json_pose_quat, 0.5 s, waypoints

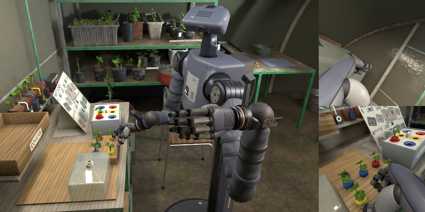R 462 -91 105, 64 21 -73, 32 -95 1, 27, tips 15 18 124, 15 76 125, 7 43 74, -10 40 66, -22 39 59. L 360 488 529, 86 -49 -13, -50 -79 -36, 96, tips 15 12 123, 21 -106 124, 4 -106 125, -13 -107 122, -28 -104 102. Base. Camera 564 1028 828, -25 -87 -43, -96 27 0
{"right": {"position": [0.462, -0.091, 0.105], "rotation": [0.055, -0.919, -0.153, -0.360], "gripper": 0.027, "thumb": [0.015, 0.018, 0.124], "index": [0.015, 0.076, 0.125], "middle": [0.007, 0.043, 0.074], "ring": [-0.010, 0.040, 0.066], "little": [-0.022, 0.039, 0.059]}, "left": {"position": [0.360, 0.488, 0.529], "rotation": [0.046, 0.680, -0.323, 0.656], "gripper": 0.096, "thumb": [0.015, 0.012, 0.123], "index": [0.021, -0.106, 0.124], "middle": [0.004, -0.106, 0.125], "ring": [-0.013, -0.107, 0.122], "little": [-0.028, -0.104, 0.102]}, "base": [0.000, 0.000, 0.000]}

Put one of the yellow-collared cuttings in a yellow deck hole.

{"right": {"position": [0.466, -0.085, 0.101], "rotation": [0.057, -0.918, -0.153, -0.360], "ring": [-0.010, 0.040, 0.065], "little": [-0.021, 0.039, 0.059]}, "left": {"position": [0.360, 0.487, 0.529], "rotation": [0.046, 0.680, -0.324, 0.656]}}
